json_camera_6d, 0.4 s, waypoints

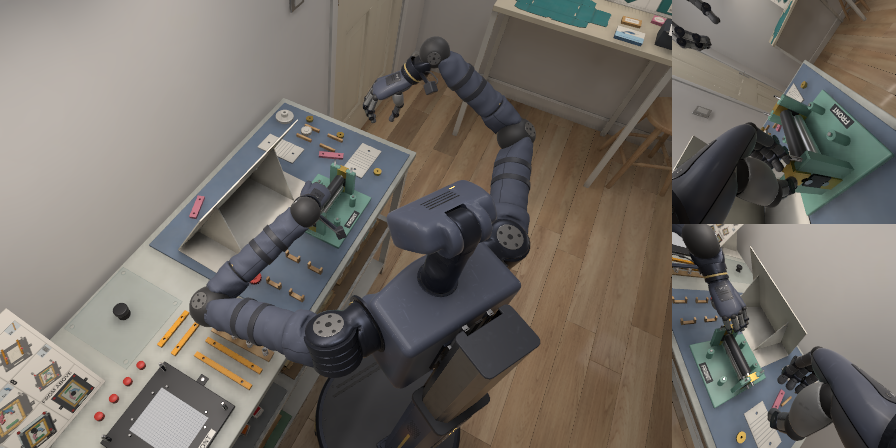R 128 -292 1277, -4 57 82, -100 0 -5, 34, tips 15 23 124, 21 72 126, 4 71 125, -12 72 122, -28 74 109. L -65 -45 1327, -29 28 92, -49 78 -39, 15, tips 15 -33 125, 22 -64 126, 4 -62 125, -11 -73 124, -28 -78 111. Base. Camera 1194, 4 -57 -82
{"right": {"position": [0.128, -0.292, 1.277], "rotation": [0.032, 0.820, -0.571, -0.999, 0.004, -0.050], "gripper": 0.034, "thumb": [0.015, 0.023, 0.124], "index": [0.021, 0.072, 0.126], "middle": [0.004, 0.071, 0.125], "ring": [-0.012, 0.072, 0.122], "little": [-0.028, 0.074, 0.109]}, "left": {"position": [-0.065, -0.045, 1.327], "rotation": [0.821, 0.565, 0.083, -0.494, 0.776, -0.392], "gripper": 0.015, "thumb": [0.015, -0.033, 0.125], "index": [0.022, -0.064, 0.126], "middle": [0.004, -0.062, 0.125], "ring": [-0.011, -0.073, 0.124], "little": [-0.028, -0.078, 0.111]}, "base": [0.000, 0.000, 0.000]}

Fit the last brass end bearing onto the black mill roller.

{"right": {"position": [0.128, -0.292, 1.277], "rotation": [0.032, 0.820, -0.571, -0.999, 0.005, -0.049], "gripper": 0.034, "thumb": [0.015, 0.023, 0.124], "index": [0.021, 0.072, 0.126], "middle": [0.004, 0.072, 0.125], "ring": [-0.012, 0.072, 0.122], "little": [-0.028, 0.074, 0.109]}, "left": {"position": [-0.065, -0.048, 1.322], "rotation": [0.818, 0.571, 0.072, -0.494, 0.760, -0.421], "gripper": 0.000, "thumb": [0.017, -0.042, 0.122], "index": [0.021, -0.057, 0.125], "middle": [0.004, -0.061, 0.124], "ring": [-0.011, -0.079, 0.124], "little": [-0.026, -0.083, 0.110]}, "base": [0.000, 0.000, 0.000]}
